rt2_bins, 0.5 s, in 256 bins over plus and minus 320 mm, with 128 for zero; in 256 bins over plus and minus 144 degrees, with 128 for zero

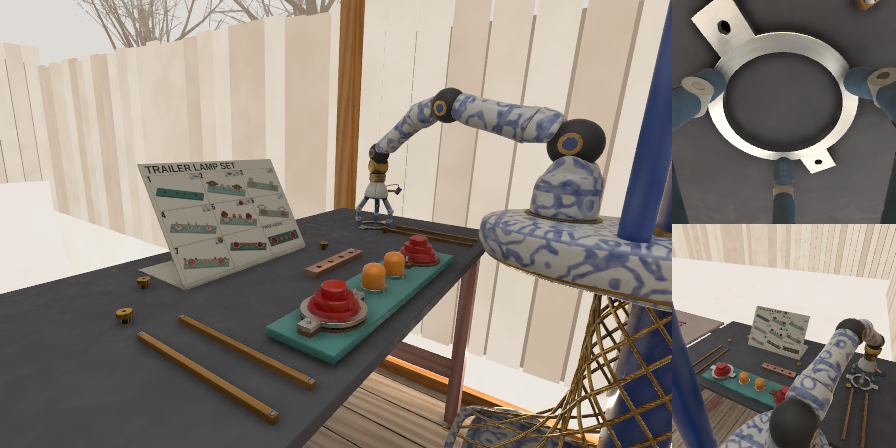R 645 -177 20, 0 1 -100, -36 93 1, 93, tips 0 -54 146, 48 27 146, -49 28 146. Base. Camera 55 1001 319, 53 -82 -23, -83 -55 3

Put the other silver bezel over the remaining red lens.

0 125 131 145 128 128 128 114 128 128 128 128 128 128 128 128 128 128 128 128
